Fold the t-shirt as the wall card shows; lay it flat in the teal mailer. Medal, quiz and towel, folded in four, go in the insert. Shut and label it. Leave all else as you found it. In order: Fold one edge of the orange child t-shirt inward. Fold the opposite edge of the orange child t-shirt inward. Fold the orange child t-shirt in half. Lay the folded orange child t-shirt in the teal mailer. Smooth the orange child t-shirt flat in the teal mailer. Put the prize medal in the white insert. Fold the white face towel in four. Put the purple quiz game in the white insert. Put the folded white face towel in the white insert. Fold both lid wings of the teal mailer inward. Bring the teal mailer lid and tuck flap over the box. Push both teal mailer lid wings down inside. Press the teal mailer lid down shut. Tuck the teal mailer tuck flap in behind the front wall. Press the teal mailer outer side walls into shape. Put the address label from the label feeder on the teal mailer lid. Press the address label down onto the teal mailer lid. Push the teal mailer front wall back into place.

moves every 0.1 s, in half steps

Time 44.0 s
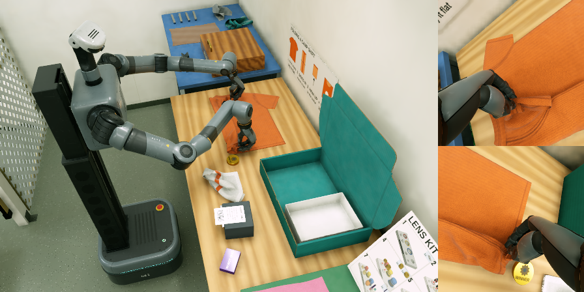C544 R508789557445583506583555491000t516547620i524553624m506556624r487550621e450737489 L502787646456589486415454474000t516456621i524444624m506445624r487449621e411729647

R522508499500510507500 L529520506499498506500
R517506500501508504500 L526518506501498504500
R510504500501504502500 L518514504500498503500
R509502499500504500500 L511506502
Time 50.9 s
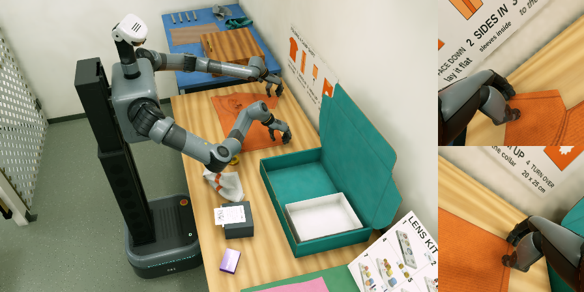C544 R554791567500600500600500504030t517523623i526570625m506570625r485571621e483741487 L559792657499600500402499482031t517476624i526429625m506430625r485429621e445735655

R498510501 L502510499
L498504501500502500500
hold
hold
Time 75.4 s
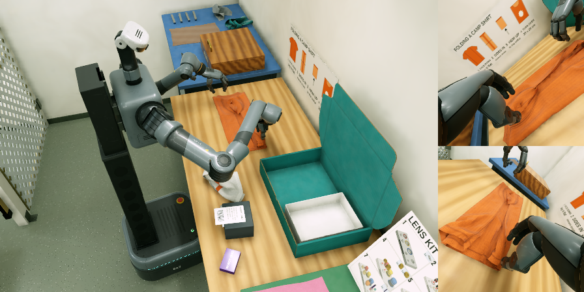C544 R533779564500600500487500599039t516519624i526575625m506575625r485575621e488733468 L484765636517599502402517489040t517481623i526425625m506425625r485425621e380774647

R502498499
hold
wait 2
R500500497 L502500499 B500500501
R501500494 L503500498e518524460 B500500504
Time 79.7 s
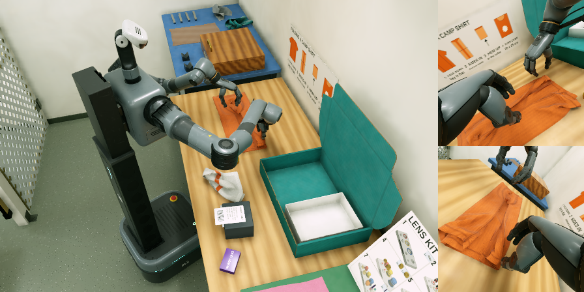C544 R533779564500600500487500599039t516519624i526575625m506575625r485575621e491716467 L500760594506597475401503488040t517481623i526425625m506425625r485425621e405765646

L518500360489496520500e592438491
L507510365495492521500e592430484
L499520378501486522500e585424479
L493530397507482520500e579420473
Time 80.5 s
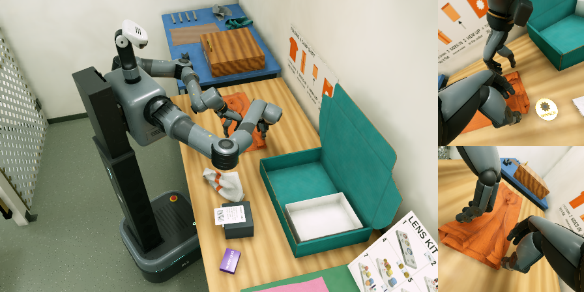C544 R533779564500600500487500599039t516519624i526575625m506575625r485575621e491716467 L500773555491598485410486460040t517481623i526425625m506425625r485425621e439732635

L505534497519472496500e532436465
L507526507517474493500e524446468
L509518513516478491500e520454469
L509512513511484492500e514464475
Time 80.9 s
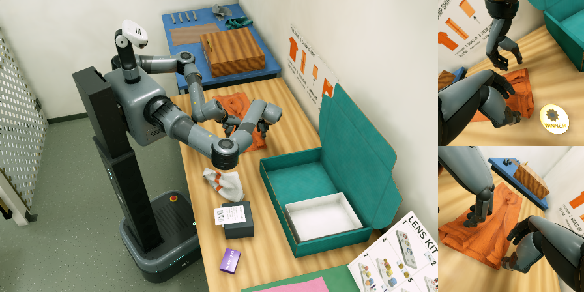C544 R533779564500600500487500599039t516519624i526575625m506575625r485575621e491716467 L502778557498600497418496442040t517481623i526425625m506425625r485425621e445720628

L508508511508488494500e508474484
L503502505505494497500
L501500502
hold
hold
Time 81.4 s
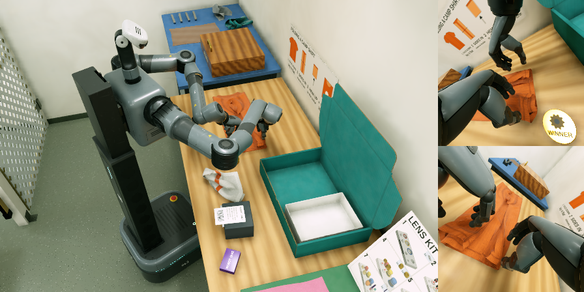C544 R533779564500600500487500599039t516519624i526575625m506575625r485575621e491716467 L503779558500600500421500439040t517481623i526425625m506425625r485425621e446716626

R497516500 L500516500
R497530500r500499500 L503534500500498500500r500501500
R497536500 L504542502500496500500
R497536500i500499500m500499500 L503540500
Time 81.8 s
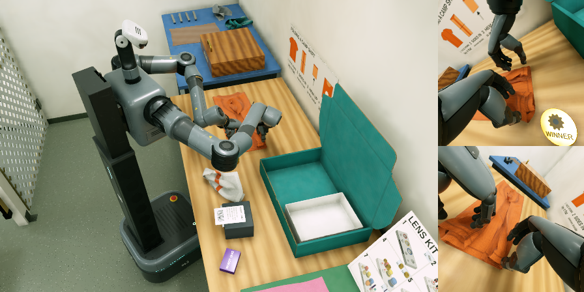C544 R533784564500600500487500599039t516519624i526575625m506575625r485575621e491719467 L504785558500600500422500438040t517481623i526425625m506425625r485425621e446719625

R497536500t500501500 L503538500500498500500t500495500i500502500m500502500
R496532501 L501536502t500499500i500501500m500501500
R497520500 L500524500500498500500
R500506500
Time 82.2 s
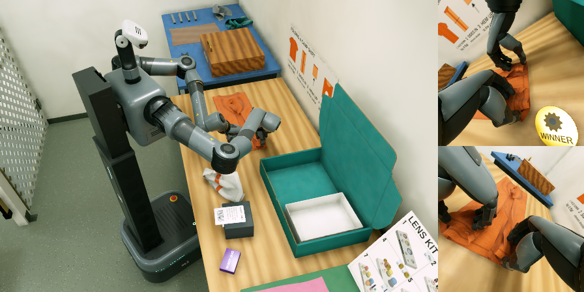C544 R532790564500600500487500599038t517520624i526574625m506574625r485574621e491722468 L504792558500600500422500437037t517479623i526427625m506426625r485426621e446723623

hold
hold
hold
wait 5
R500504500 L500504500
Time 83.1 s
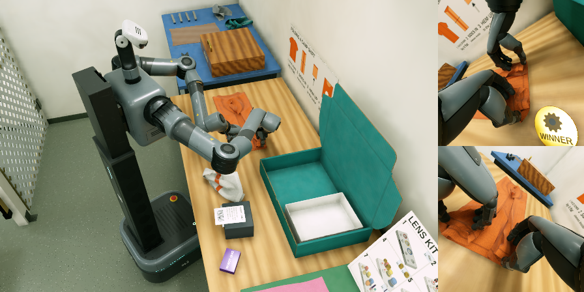C544 R533790564500600500487500599038t517520624i526574625m506574625r485574621e491722468 L504792558500600500423500437038t517480623i526427625m506426625r485426621e446723623

R500508500 L500508500
R498508501 L500508500
R498508501 L498506501
R498508501 L498506501
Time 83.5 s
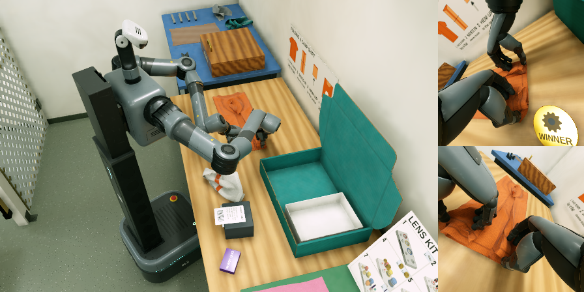C544 R533792564500600500487500599038t517520624i526574625m506574625r485574621e491724468 L504794558500600500423500437038t517480623i526427625m506426625r485426621e446724623

R500506500 L500508500
R500506500 L500508500
R500508500 L500508500i500499500
R500508500
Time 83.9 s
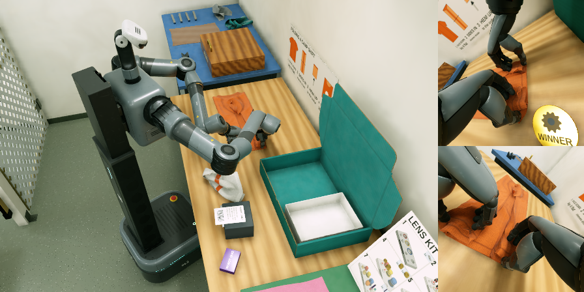C544 R532793564500600500487500599037t517520624i526573625m506574624r485574621e491724468 L504794558500600500423501437037t517480623i526427624m506427624r485426621e446724622

Ri500501500
R500508500m500501500 L500508500t500500501
hold
Rt501500500i500502500 Lm500499501
hold
Rt501499500 Lt500501500
Ri500502501 Li500498501
Rt500503499i500501500r500496500 Lt500499499i500501500m500501500r500502500
Rt500509499i500497500m500498500r500495500 Li500501500
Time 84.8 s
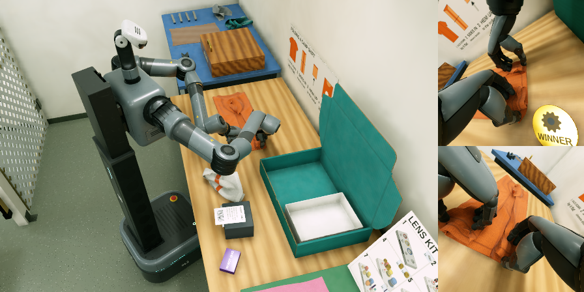C544 R532793565500600501487499599036t517521623i526573624m506574624r485572621e491725468 L504794558501600501423501437037t517480623i526427625m506427624r485427621e446724622

R501508502t501517497i499492499m500496499 L501508502t500498500r500504500
R500508503t502525493i499487497m500492498r500497500 Lt501491499i500505500m500502500r500505500
Rt502524492i499485497m500492498r500497500 L501506502t501480496i499510498m500505499
R500506500t501512496i499490498m500494499r500496500 L501508502t503471491i499516496m500508498r500503500
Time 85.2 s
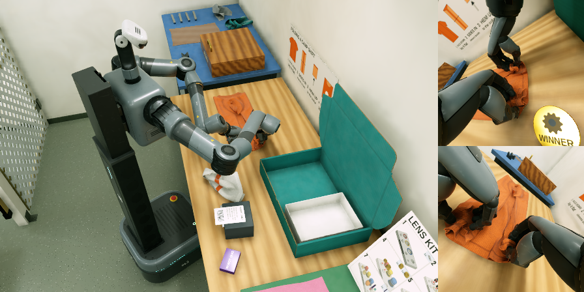C544 R532794565500600501487499599004t518544618i525563623m506565622r486568621e492725468 L504794559501600501423501437018t518466621i525434623m506431624r486432621e446724622

R501506502t500503500m500496500r500495500 Lt502475491i499515496m500509498r500504500
R501506502t500499502i500496500r500495500 Lt501488496m500507499r500505500
R501506502t500498501i500497500r500496500 L500504500t500496499i499507499r500505500
R501508502t500497502i500499501m500499501r500496500 L503506500t500499500i500505499m500503500r500504500
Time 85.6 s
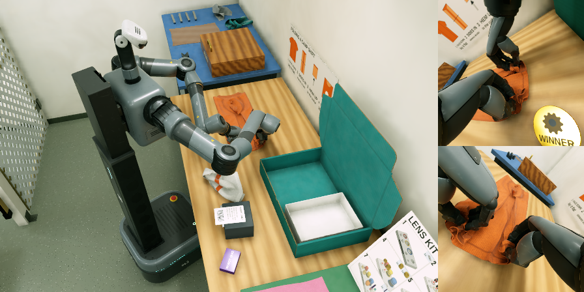C544 R532794566500600501487499599005t518540620i525560623m506563623r486562621e492726469 L505795559500600501423501437000t518455618i525440623m506437623r486437621e446724622

R501508502t500497501 L503508500t500500501i500505499r500504500
Rt500497501i500501501 Lt500502502i500502500m500502501
R501508502t500501500i500500501m500499500r500498500 L501508502i500502500r500503500
R501510502
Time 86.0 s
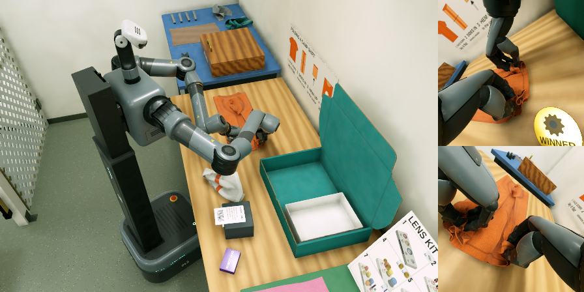C544 R532794567500600501487499599006t517537621i525558623m506561623r486559621e492726469 L505795559500600501423501437001t517458620i525442623m506439623r486441621e446724622

R501508502t501507498i500498499m500498500 Lt501497500i500503500m500502500r500503500
R501508502t501510497i500497499m500497500r500499500 Lt501498500
Rt502517494i499493498m500495499 L503508500t501492497i499506498m500504499
R501508504t502517493i499492497 L501508502t501491496i499507498r500502500
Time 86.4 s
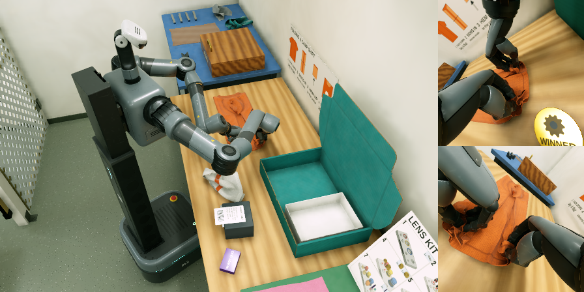C544 R532794567500600501487500599003t517539621i525558623m506559623r486558621e492726469 L505795559500600501423501437000t517458621i524443623m506441623r487443621e446724623

Rt503522491i499489496m500494498r500498500 L501508502t502486494i499509497m500505499
R501510504 Lt502486494i499510497
Rt503523490i499488496m500493498 L502508503t503481491i499513495m500506498
R500508503i499487495r500499500 Lt503480491i499514495m500506498r500502499
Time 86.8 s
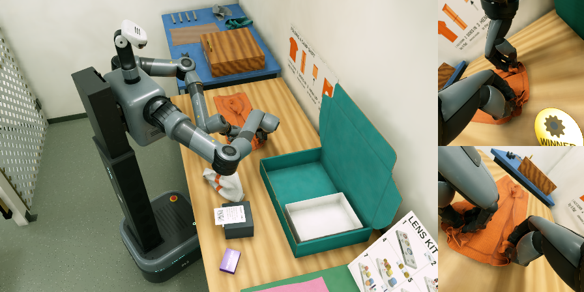C544 R532794568501600501487500599002t517540621i525558623m506559624r487556621e492727470 L505795559500600500423501437000t516457620i524443623m506443623r487444621e446724623

R501508504t504523489i499486495m500492497r500499500 Lt504479490
Rt504524489r500499500 L502508503m500506498
Lt504479490i499514495r500502500
Rm500492497r500499500 Li499515494m500506497
Ri499485495 Lt504478489m500507497
Ri499485494 Lr500501500
Rt504525488m500491496r500499500
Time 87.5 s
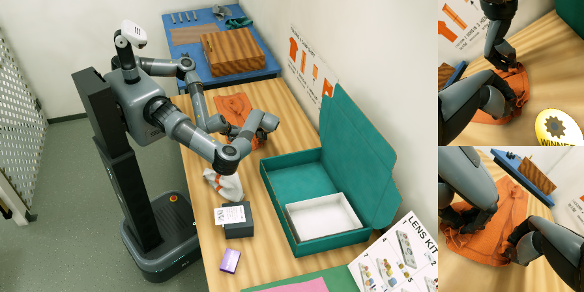C544 R532794568501600501487500599002t517540622i524557624m506558624r487554621e493727470 L505795559500600500423500437000t516457621i524444624m506444623r487447621e446724623

Rt504526488
L501508502
hold
Ri499485494
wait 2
R500500503 L501500504
R499492506 L499490508
R499476513r500499500 L498476514498498501500i499515494
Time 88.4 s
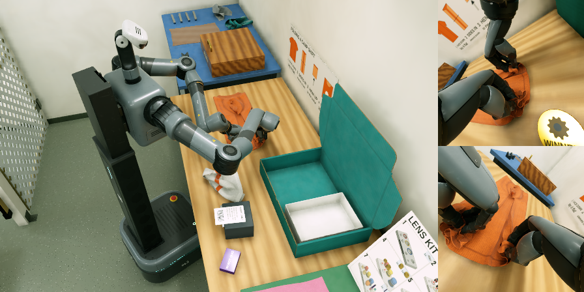C544 R532792569500600500487500599002t517540622i524558624m506558624r487554621e493727470 L505793561500600500423500436000t516457621i524444624m506444623r487447621e445724624

R497460517498500501500 L496460518500496500500
R495450521 L493452525500496500500
R496448525 L491450529500496500500t505477489r500501500
R496448530 L492448533500496500500e495472531
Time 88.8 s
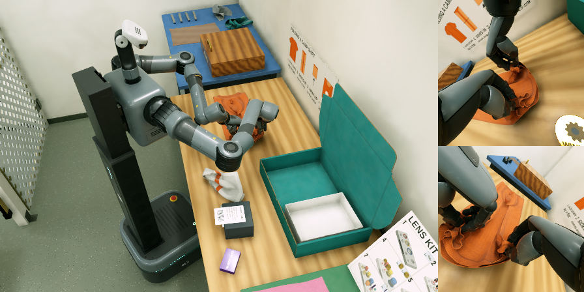C544 R531783573500600500487500599002t517540622i524558624m506558624r487553621e495724472 L504784565500600500425500434000t516457621i524444624m506444623r487447621e444720630

R494452533 L493450535500496500500
R492454537 L492454537501494502500i499516493m500507497
R492456540 L489456540501494502500
R491456543 L488458543500494500500
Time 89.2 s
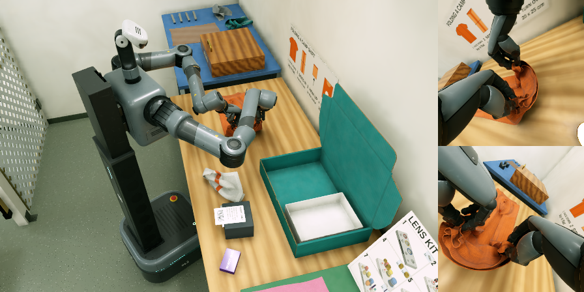C544 R529771582500600500487500599002t517540622i524558624m506558624r487553621e498724476 L502772574500600500428500431000t516456621i524444624m506444623r487448621e442715637

R492458545 L491460546500494500500
R492462547 L491460546500494500500
R491464546 L489462547501494502500e479480537
R489464547500498500500 L489464547501494502500e481466536
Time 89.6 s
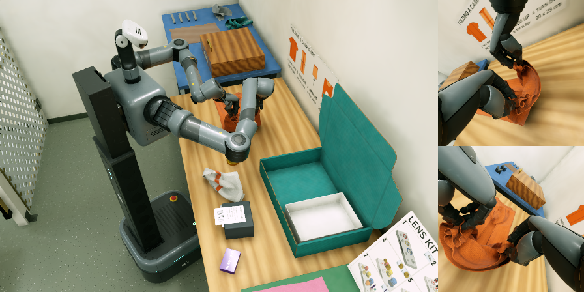C544 R527763592500600499487501599002t517540622i524558624m506558624r487553621e502725484 L499764585500600500431500428000t516456621i524444624m506444623r487448621e438712646

R489464547e520498542 L489466547500494500500e474450533
R490466549 L489466550500494500500e474458533
R489468550 L489468550500492500500e473476534
R488474545 L491474546501494502500e475486530
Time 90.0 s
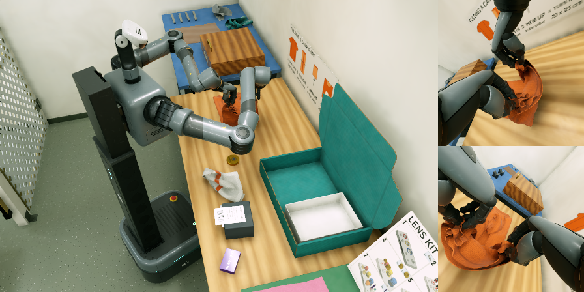C544 R525755603499600499486501599002t517540622i524558624m506558624r487553621e507725494 L497756595500600499435500424000t516456621i524444624m506444623r487448621e432703654

R492478540 L492480540501496502500
R495486528 L494486529500496500500
R497490517 L496490518
hold
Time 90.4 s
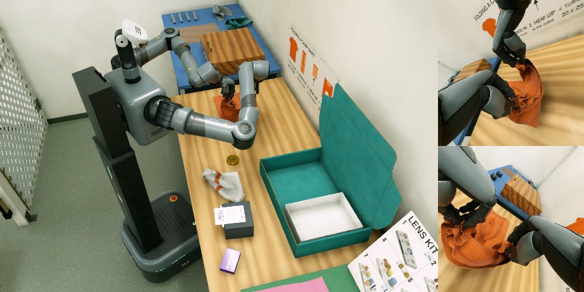C544 R524753608499600499486501599002t517540622i524558624m506558624r487553621e509725500 L496754601500600499436499423000t516456621i524444624m506444623r487448621e428702658

R498498501
hold
L500500500
hold
hold
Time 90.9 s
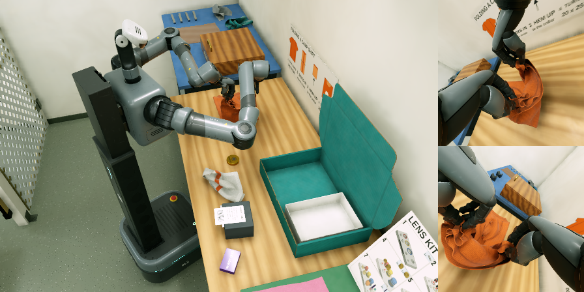C544 R524752608499600499487500599002t517540622i524558624m506558624r487553621e509725500 L496754601500600499436500423000t516456621i524444624m506444623r487448621e428702658

R499498508 L496496508500498500500
R497494517 L493492517498496501500
R495490531497500500500 L489490530497496500500
R494488543 L485488540494494499500
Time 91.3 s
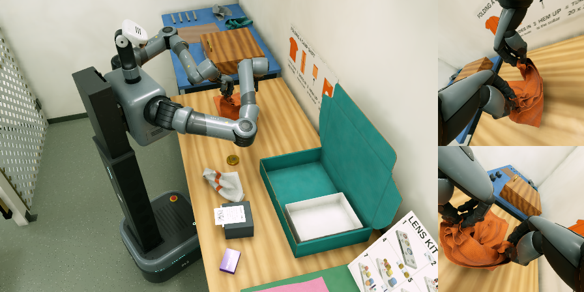C544 R523751613499600498487501599002t517540622i524558624m506558624r487553621e510725504 L494752606500600498438499421000t515456621i524444624m506444623r487448621e425702661

R491488553498500497500 L481488550494492499500
R490492556498502497500 L480492555494492499500
R491498553498502497500 L481498553493494500500
R491506550496500498500 L483504549492494499500e452498529
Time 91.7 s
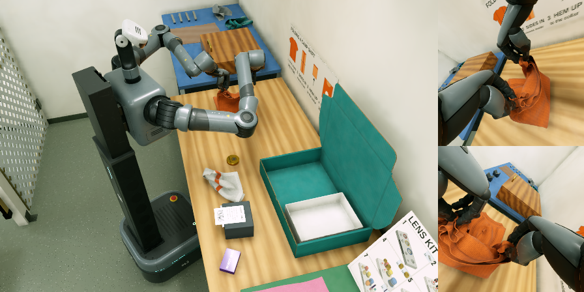C544 R521750625501600496487504599002t517540622i524558624m506558624r487553621e511724516 L490751617501600493443494418000t515456621i524444624m506444623r487448621e415702668

R493516552498500497500 L484516550494494499500
R493522552499500496500 L484524550494494499500
R490530551499500496500 L484530550493496500500
R489536550498500494500 L485534548493496500500
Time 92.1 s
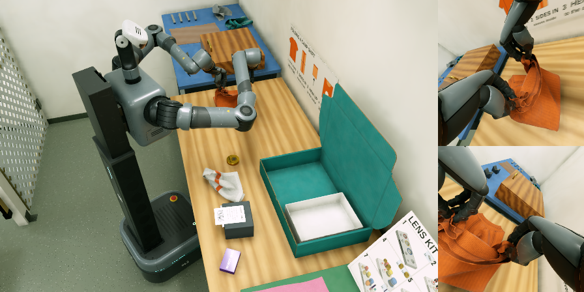C544 R519756636504600494487506599002t517540622i524558624m506558624r487553621e510726527 L487756628502599488446491417000t515456621i524444624m506444623r487448621e405704674

R490536549498500494500 L485538548493496497500
R492538547498500494500 L487538548493496497500
R491538546497500495500 L487536548494496499500
R490536544498500497500 L488536545494496499500
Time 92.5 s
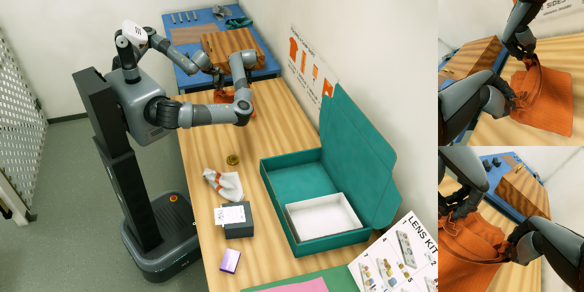C544 R518763645507599492488509599002t517540622i524558624m506558624r487553621e508728538 L484763637504599483448488416000t515456621i524444624m506444623r487448621e394708678

R491536543499500496500 L487538544494496499500
R491536543498500497500e484500543 L488538543494496499500e463506507
R491538543498500497500 L488538543494498499500
R492538540498500497500 L490538541494498499500
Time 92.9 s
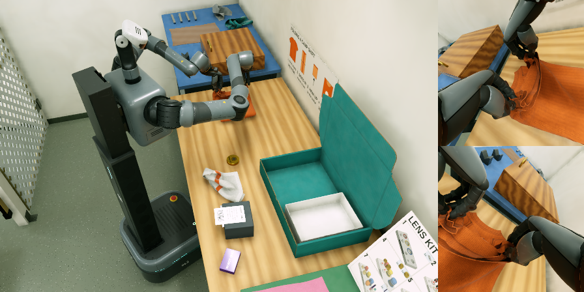C544 R516773656509599490488511599002t517540622i524558624m506558624r487553621e504728548 L482773648505598479450484415000t515456621i524444624m506444623r487448621e386710679

R491536536498500497500 L492536537494498499500
R494530529499500496500 L494532529494498499500
R497524520 L495522521
R496514512499500498500 L496514512
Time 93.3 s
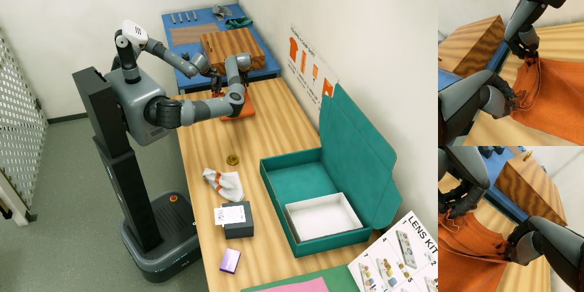C544 R514779662511599489488513599002t517540622i524558624m506558624r487553621e500730555 L480779654505597476450481415000t515456621i524444624m506444623r487448621e382712680

R498506504
hold
L500500500
hold
hold
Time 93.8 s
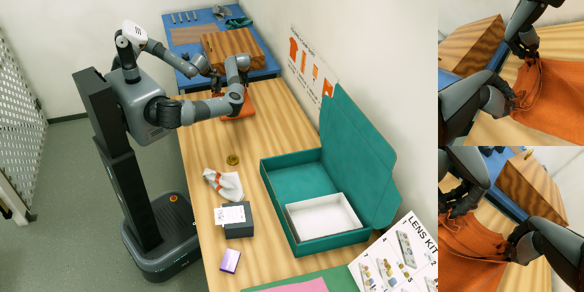C544 R514779662511599488488513598002t517540622i524558624m506558624r487553621e499730556 L480780654505597476450481415000t515456621i524444624m506444623r487448621e381713680

R500500500 L500500500497500500500
hold
L500498500500500500500
hold
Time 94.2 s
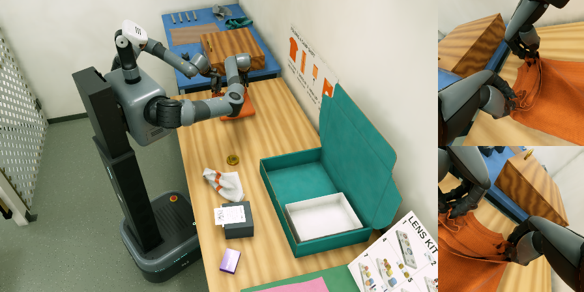C544 R514779662511599488488513598002t517540622i524558624m506558624r487553621e499730556 L480780654505597475450481415000t515456621i524444624m506444623r487448621e381713680

hold
hold
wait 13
R500500503 L498502501497498500500
R501504504499498498500 L496504505494498499500
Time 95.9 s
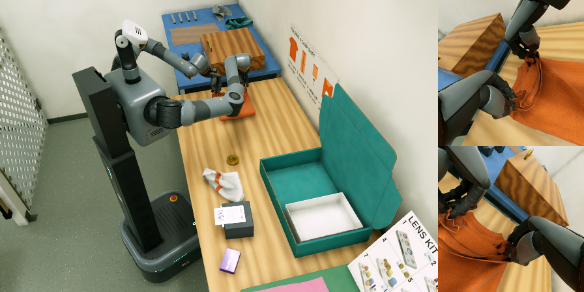C544 R514779662512599488488513598002t517540622i524558624m506558624r487553621e499730556 L480780654506596474451480415000t515456621i524444624m506444623r487448621e381713680

R501506509498498497500 L494508509492498499500
R501510512498500497500 L494512512489498498500
R500514514497500495500 L495518513485498496500
R502518513497500495500 L495522513483496497500
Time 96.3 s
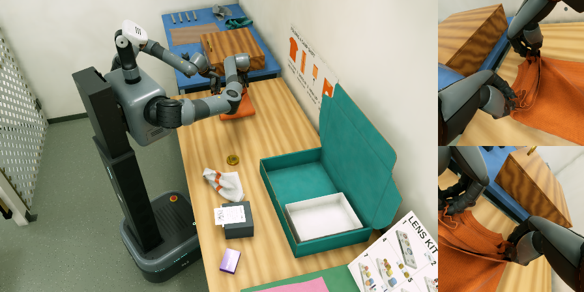C544 R515782665514598486488516598002t517540622i524558624m506558624r487553621e497729560 L479783657508593465452473417000t515456621i524444624m506444623r487448621e377713680

R502522513495500493500 L492522513482496498500
R504524512495500493500 L493524510482496498500
R501522512497498495500 L494522509486496498500
R501520509497498495500 L494522509487496499500
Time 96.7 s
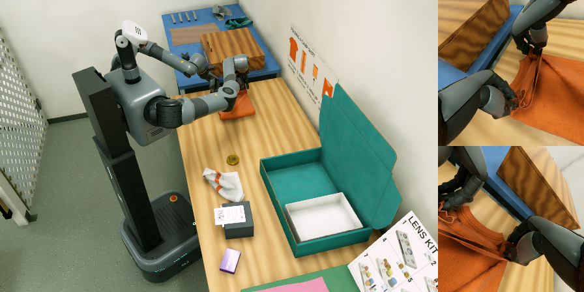C544 R515786667518597483488519597002t517540622i524558624m506558624r487553621e492730565 L478788658510589455454464419000t515456621i524444624m506444623r487448621e374715680

R501516504 L496516505490496500500
R501512502499500496500 L498510504494498499500
L498506501
hold
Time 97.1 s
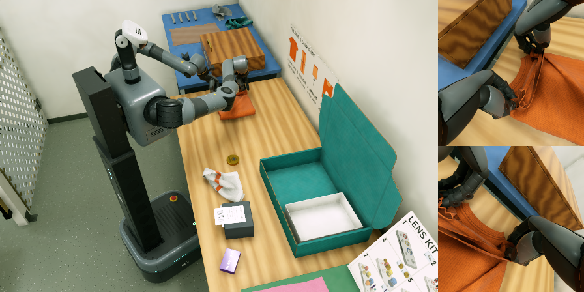C544 R515789668521596482489521597002t517540622i524558624m506558624r487553621e491730566 L477790659511586451455460420000t515456621i524444624m506444623r487448621e373716680

R500500500
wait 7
R500500500
Rt503522490i499486494m500492497 Lt505478489
Rt502517493i499489496m500494498 Lt504485494i499511496m500505498r500499500
Rt502515495i499491497 Lt502500500i500502499m500499500r499494500
Rt502509497i499494498m500496499r500502500 Lt501509503i500497501m500496501r499492500
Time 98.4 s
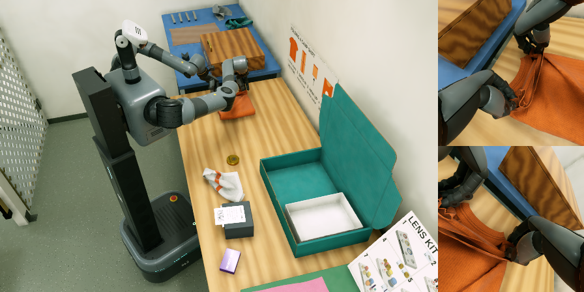C544 R515789668521596482489521597002t517540622i524558624m506558624r487553621e491730566 L477790659511586451455460420000t515457621i524444624m506444624r487446621e373716680

Rt501500500i500498500m500499500r500505500 Lt501510503i500496501
Rt500495501i500501500m500501500r499507500 Lt501510502
Rt500494501i500501500m500502500 Lt501504500
Rt500495501i500501500 Lt500501500
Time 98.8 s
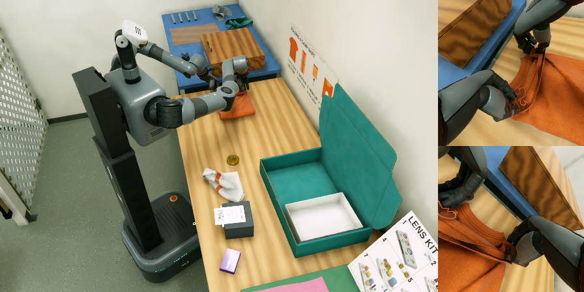C544 R515789668521596482489521597009t517535623i525559625m506560625r486560621e491730566 L477790659511586451455460420011t517467624i525440625m506440624r486440621e373716680

Rt500494501i500503500m500503500r500503500 Lt500501500i500498500m500498500r500498500
Rt500497500
Rt500499500 Lm500498500r500498500
hold
R498500501501500502500t500498500i500502500m500502500r500502500 L500498503t500502500i500498500m500498500r500498500
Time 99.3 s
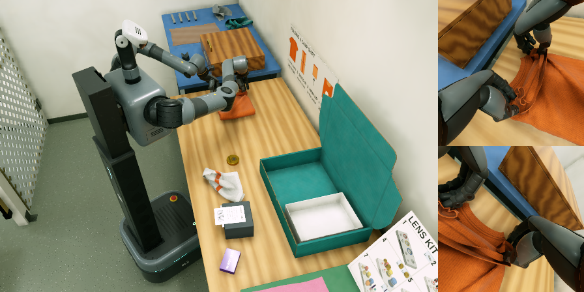C544 R515789668521596482489521597015t517531624i525562625m506562625r486562621e491730566 L477790659511586451455460420014t517468624i525438625m506438625r486438621e373716680

R496500508504500502500 L501498509501498502500m500498500e503492500
R493500515507500503500t500497500i500502500m500503500r500503500 L502498516505498504500t500502500i500498500m500498500r500498500e506490501
R491496521511498502500t500496500i500504500m500504500r500504500 L503496525512498506500t500505500i500496500m500496500r500496500
R490492527518496502500t500498500i500503500m500503500r500503500 L505490531517496507500t500503500i500498500m500498500r500498500
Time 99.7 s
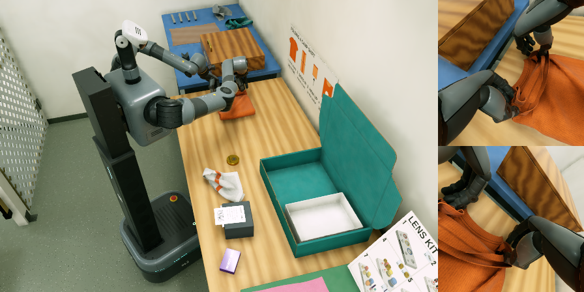C544 R514789671519597487488515598021t517528624i525565625m506565625r486566621e490731567 L477790663510589455457463418020t517471624i525435625m506435624r486435621e374714680

R489484525522494504500t500496500i500505500m500504500r500505500 L504480529525494507500t500505500i500495500m500495500r500495500
R488476518522494504500t500498500i500502500m500502500r500502500 L503474525530494508500t500502500i500498500m500498500r500498500
R491466511520494503500t500496500i500504500m500504500r500504500 L503466515531496510500t500504500i500495500m500495500r500495500
R496460505515494504500i500502500m500502500r500502500e519492482 L505460507530496508500t500502500i500498500m500498500r500498500
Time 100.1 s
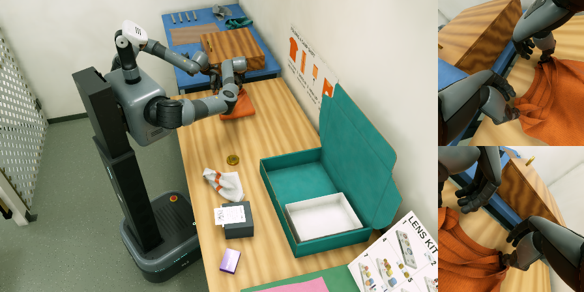C544 R512784676517599503483499599028t517525624i526569625m506569625r485570621e493733563 L478784669505596474462478410028t517475624i526431625m506431625r485431621e378713680

R498460497506494505500t500496500i500503500m500503500r500503500 L505460497526496506500t500504500i500496500m500497500r500497500
R499462488499494506500 L507462485522496507500t500502500i500499500
R502464479496494505500t500497500i500502500m500503500r500502500 L508462477519498506500t500503500i500498500m500497500r500497500
R506464471495494506500i500502500r500502500 L511462470518498504500i500498500
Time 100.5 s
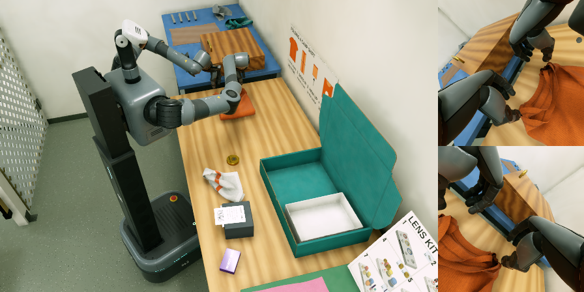C544 R511775674513599506479497598035t517521624i526572625m506573625r485573621e496730560 L479776667502600492465493406034t517478624i526428625m506428625r485427621e385710679

R506466467495494506500 L509466464514498502500t500502500
R506472467495496506500 L509472464510498503500
R506480474495498506500 L506478474
R506488484 L504486482503500500500
